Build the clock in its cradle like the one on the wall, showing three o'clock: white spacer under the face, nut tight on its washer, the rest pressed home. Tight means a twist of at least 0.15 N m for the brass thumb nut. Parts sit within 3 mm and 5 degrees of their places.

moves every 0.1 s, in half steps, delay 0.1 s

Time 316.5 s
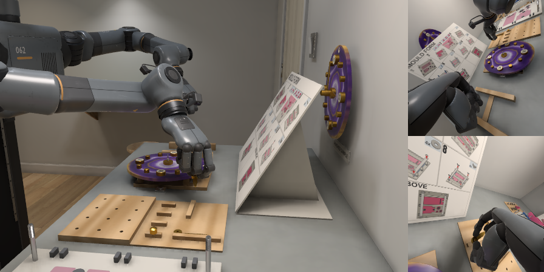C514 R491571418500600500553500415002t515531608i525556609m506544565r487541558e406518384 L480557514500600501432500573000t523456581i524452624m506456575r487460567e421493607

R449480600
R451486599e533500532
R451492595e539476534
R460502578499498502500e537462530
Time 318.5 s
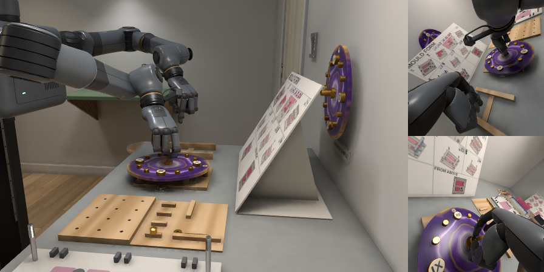C514 R475572453500600500539500408003t519531608i525555609m506545563r486542557e421506400 L480557514500600501432500573000t523456581i524452624m506456575r487460567e421493607

hold
hold
R502500501500474500500
R503500500500454500500
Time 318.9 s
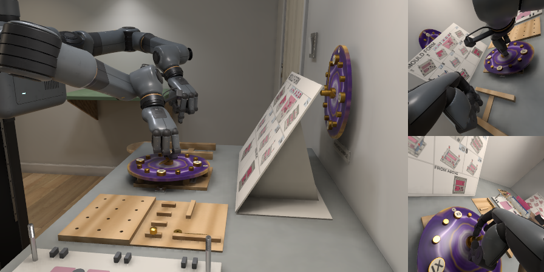C514 R474573453500600500539500408003t519531608i525555609m506545563r486542557e421505400 L480557514500600501432500573000t523456581i524452624m506456575r487460567e421493607

R501498498500466500500
R500500500
R502506501
R502510501
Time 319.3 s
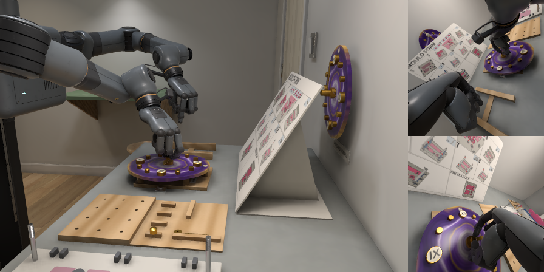C514 R475573453500600500559500419003t519531608i525555610m506545563r486542557e419504396 L480557514500600501432500573000t523456581i524452624m506456575r487460567e421493607

R500506500
hold
Rt502515493
hold
R500506500
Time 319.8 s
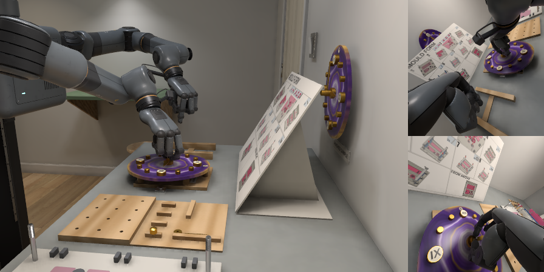C514 R475573453500600500559500419003t519531608i525556610m506545563r486542557e419504396 L480557514500600501432500573000t523456581i524452624m506456575r487460567e421493607

R500512500
R500518500
R500522500
R500528500
R500530500
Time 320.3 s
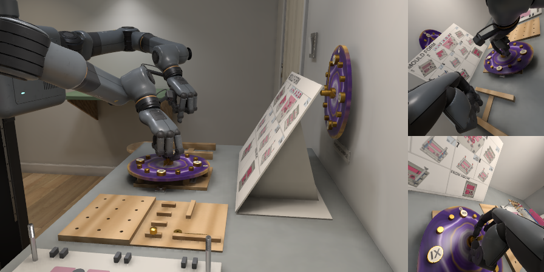C514 R475574453501600500559499419003t518530607i525555609m506545563r486542557e419505396 L480557514500600501432500573000t523456581i524452624m506456575r487460567e421493607

R502530501t501516494i499486492
hold
R500530500
hold
hold
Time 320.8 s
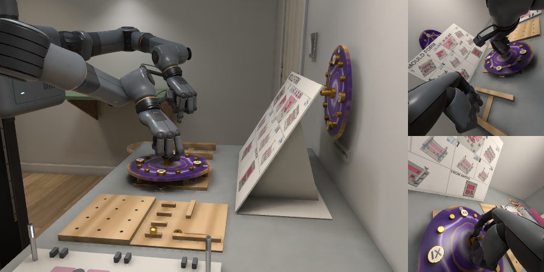C514 R475574453502600500558499419003t517530607i525556609m506545563r486542557e419505396 L480557514500600501432500573000t523456581i524452624m506456575r487460567e421493607

R500524500t502512496i499489494
R500518500t501504499i500496498
R500514500t500499500i500501500
R500508500t500498500i500501500
R498502499t500497500i500502500
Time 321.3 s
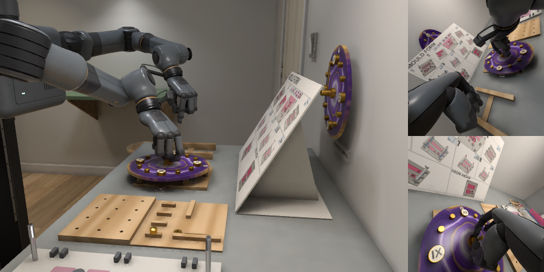C514 R475575453501600500559500419003t517531606i525556609m506545563r486542557e419505396 L480557514500600501432500573000t523456581i524452624m506456575r487460567e421493607

R498492499t500497500i500503500
R498484499t501495500i501507500m500500502r500499501e502486501
R500478500t501497501i501507500m500500506r500499505
R500474500t501500501r500498506
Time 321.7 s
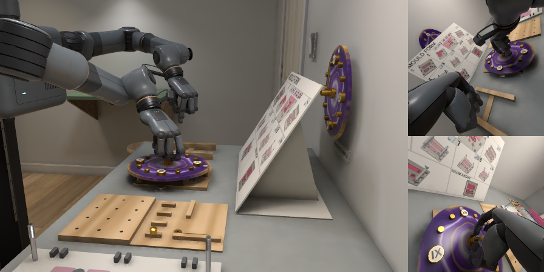C514 R475573453500600500559500419009t517526606i525560608m506545564r487542557e419504396 L480557514500600501432500573000t523456581i524452624m506456575r487460567e421493607

R501470493500498500500t500502501m500500506r500499506
R505472465500494500500m500500505r500499505
R510482434500488500500m500499505
R514498403502482501500r500500502
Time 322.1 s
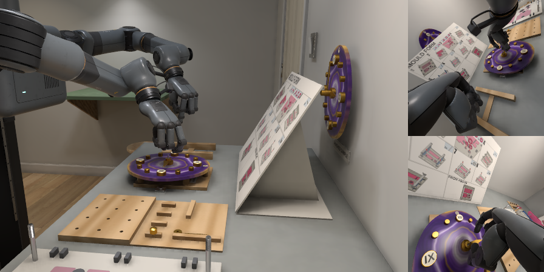C514 R475567450500600500560500420012t517526607i526565608m506544572r487540564e416501393 L480557515500600500432500573000t523456581i524452624m506456575r487460567e421493607

R517508387502476501500e422478431
R518514383500470500500e419480442
R519516384500468500500e418486449
R518518386500466500500e422490457
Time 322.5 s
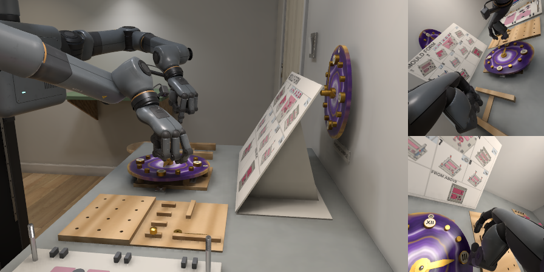C514 R479568427500600500573500432011t517527607i526565609m506543575r487540566e401497379 L480557514500600501432500573000t523456581i524452624m506456575r487460567e421493607

R518520386500466500500e433490469
R519526384500468500500e444496477
R518530386501472498500e457496486
R517532393501476498500e468500489
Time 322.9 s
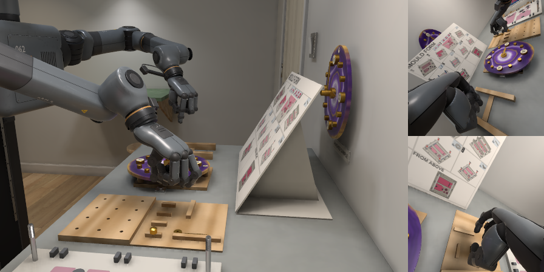C514 R483573401499600500588501453011t517527607i526565609m506543575r487540566e386495372 L480557514500600501432500573000t523456581i524452624m506456575r487460567e421493607

R516532407501480498500e482508493
R510536441500488500500e497512497
R504534473e507512501
R502520491498498499500
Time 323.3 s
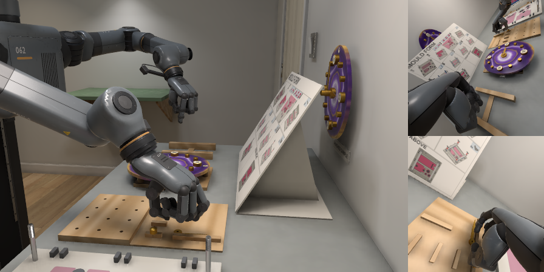C514 R485580381499600500594501466011t517527607i526565609m506543575r487540566e382496370 L480557514500600501432500573000t523456581i524452624m506456575r487460567e421493607

hold
hold
hold
R503506503t500503500i500498500
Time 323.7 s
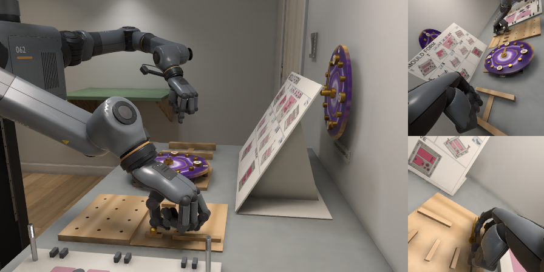C514 R486583380500600500595500467011t517527607i526565609m506543575r487540566e382497370 L480557514500600501432500573000t523456581i524452624m506456575r487460567e421493607

R505514504t500505500i500496500
Ri500496500
Ri500496500
R498500499t500502500i500496500
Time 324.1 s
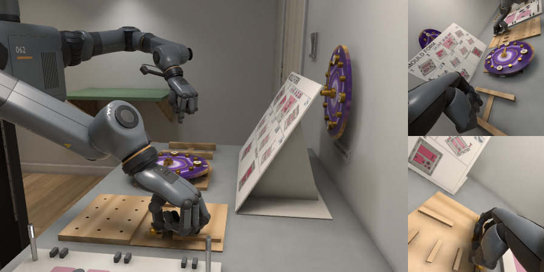C514 R486584381500600500595500467005t517531607i525562609m506543575r487540566e383498371 L480557514500600501432500573000t523456581i524452624m506456575r487460567e421493607

Ri500496500
R500502500t500502500i500496500
R500500500t500503500i500498500
R500492500t501504498i500496498m500500499r500500499
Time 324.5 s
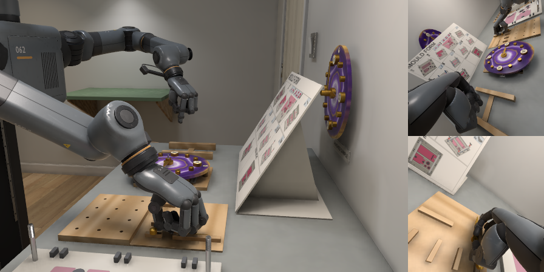C514 R486584381500600500594500467002t517532608i525557609m506543575r487540566e383498371 L480557514500600501432500573000t523456581i524452624m506456575r487460567e421493607

R500484500t501509496i499492495m500500497r500500497
R500472500t502513493i499488492
R498464506m500500497r500500497
R493460531t503514493i499486492m500500497r500500497
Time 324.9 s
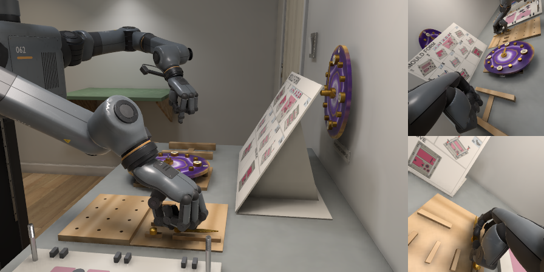C514 R486581381500600500594500467001t516533608i525557609m506543572r487540564e382496370 L480557514500600501432500573000t523456581i524452624m506456575r487460567e421493607

R490462559t504514493m500500497r500500497
R486466587t505514493m500500497r500500497
R484472603m500500497r500500497
R483476610e524494509
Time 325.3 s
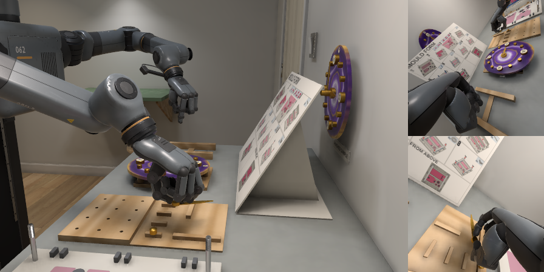C514 R484573393500600500594500467000t515533608i525556609m506544569r487540560e381494370 L480557514500600501432500573000t523456581i524452624m506456575r487460567e421493607

R483478613500502500500m500500497r500501498e536496513
R482480611e540502514
R480484613e548502521
R482486611m500501498r500501499
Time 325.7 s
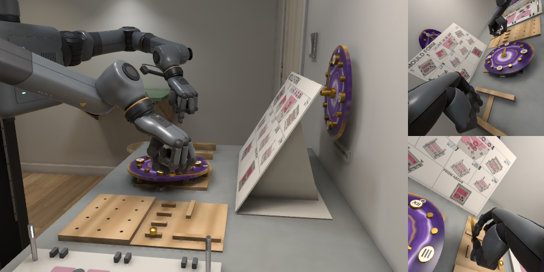C514 R481568417500600500594500466000t515533608i525556609m506544565r487541558e388494373 L480557514500600501432500573000t523456581i524452624m506456575r487460567e421493607

R482488611
R483494610
R483500600
R489510571
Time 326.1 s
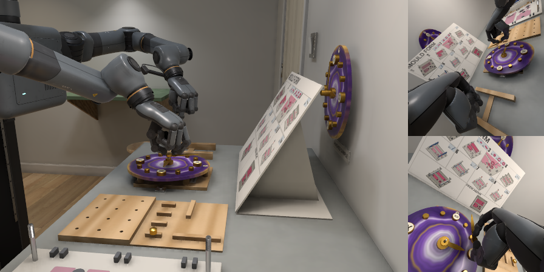C514 R477566442500600500594500466001t515533608i525556609m506545563r487542557e401496379 L480557514500600501432500573000t523456581i524452624m506456575r487460567e420493607

R494518542e529512521
R496514517e514504511
hold
hold
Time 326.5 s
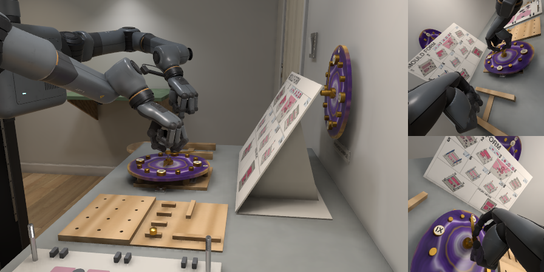C514 R475569453500600500594500466001t515533608i525556609m506545563r487542557e408498385 L480557514500600501432500573000t523456581i524452624m506456575r487460567e420493607

R500500500
R500500500500506500500
R499500502500536500500t506515492r500501500
R500502503500562500500
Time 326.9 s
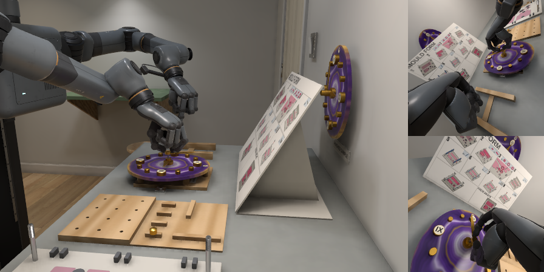C514 R475569453500600500593500464001t515533608i525556609m506545563r487542557e408499385 L480557514500600501432500573000t523456581i524452624m506456575r487460567e421493607

R500504503500546500500
R500504503
R498508499e503498505
R497512497
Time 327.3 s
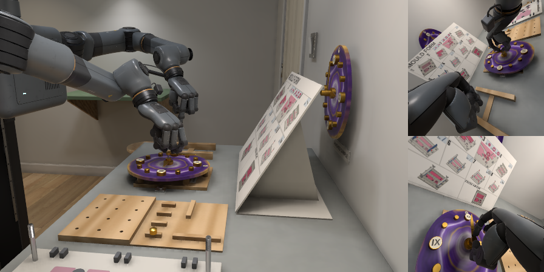C514 R475569454500600500579500438001t517533608i525557609m506545563r486543557e414502390 L480557514500600500432500573000t523456581i524452624m506456575r487460567e421493607

R498512499
hold
hold
hold
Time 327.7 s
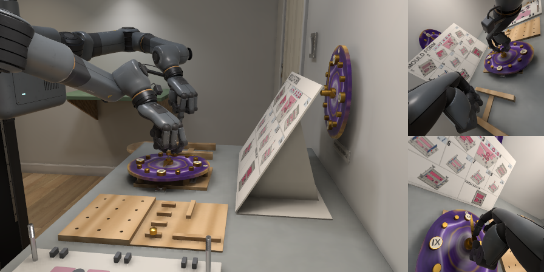C514 R475569454500600500579500438001t517533608i525557609m506545563r486543557e414501390 L480557514500600500432500573000t523456581i524452624m506456575r487460567e420494607

R498506499
R498502499
R498498499
R498494499
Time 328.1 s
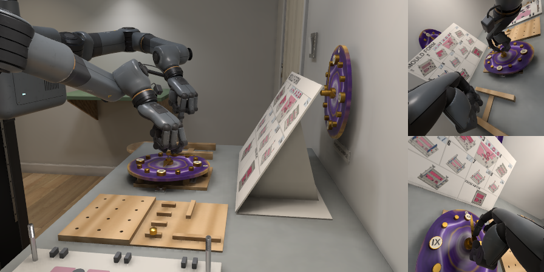C514 R475569453500600500579500438001t517533608i525557609m506545563r486543557e414501390 L480557514500600501432500573000t523456581i524452624m506456575r487460567e420494607

hold
hold
hold
R498502499500498500500
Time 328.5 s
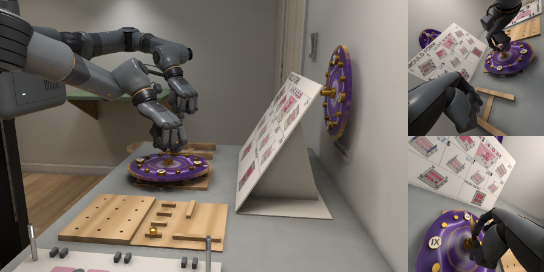C514 R475569453500600500579500438001t517533608i525557610m506545563r486543557e414501390 L480557514500600501432500573000t523456581i524452624m506456575r487460567e420494607

R498506499500494500500
R498510499
R500512500
R500510500
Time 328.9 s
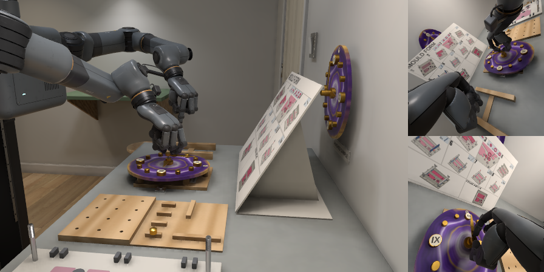C514 R475570453500600500580500440001t517533608i525557610m506545563r486543557e413501390 L480557514500600501432500573000t523456581i524452624m506456575r487460567e420494607

hold
hold
hold
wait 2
R502504501t505514493i499486490
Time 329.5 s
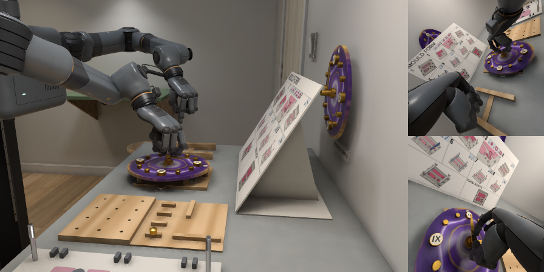C514 R475571453500600500580500441001t517533608i525557610m506545563r486543557e413502390 L480557514500600501432500573000t523456581i524452624m506456575r487460567e420494607

R500508500
R500506500
R500506500
hold
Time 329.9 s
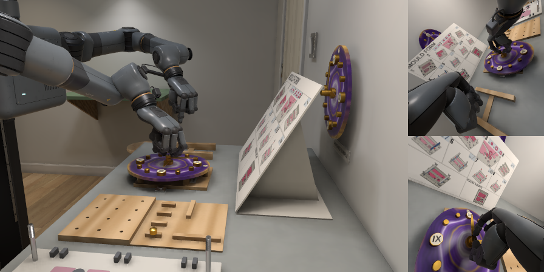C514 R475572453500600500580500440001t517533608i525557609m506545563r486543557e414502390 L480557514500600501432500573000t523456581i524452624m506456575r487460567e420494607

hold
R500512500
R500518500
R500522500
R500528500
R500530500
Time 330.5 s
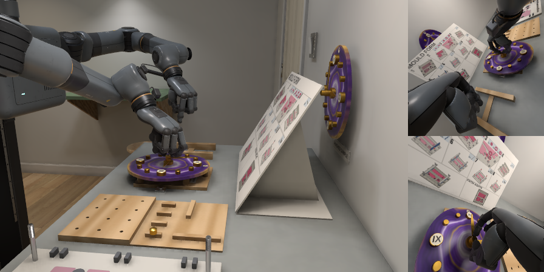C514 R475572453501600500580499440002t517532607i525556608m506545563r486543557e414503390 L480557514500600501432500573000t523456581i524452624m506456575r487460567e421494607

R500530500t503515494i499488494
hold
hold
hold
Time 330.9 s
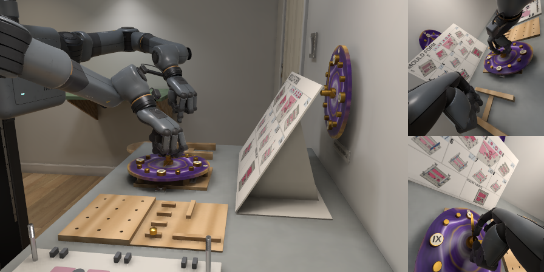C514 R475572453501600500580499440002t516531607i525556607m506545563r486543557e414503390 L480557514500600501432500573000t523456581i524452624m506456575r487460567e421494607

R497524500t503512496i499491496
R497518500t501504499i500497499
R498514499t500499500i500500499
R498508499t500498500i500500499
